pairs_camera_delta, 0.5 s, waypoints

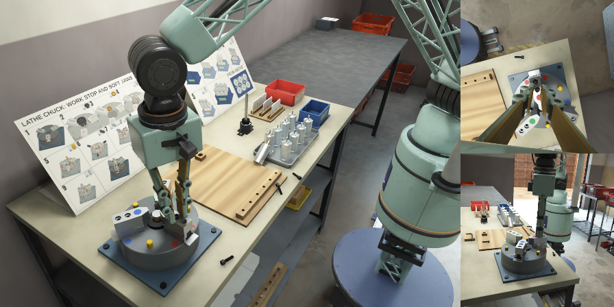R -124 127 753, 0 81 58, -83 32 -45, 18. Base. Camera 701, 1 -81 -58

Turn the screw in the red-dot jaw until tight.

position x=+0 y=+1 z=+1 rotation rx=+0.2 ry=-30.3 rz=-21.7 | base forward=+0 left=+0 turn_left=+0.0
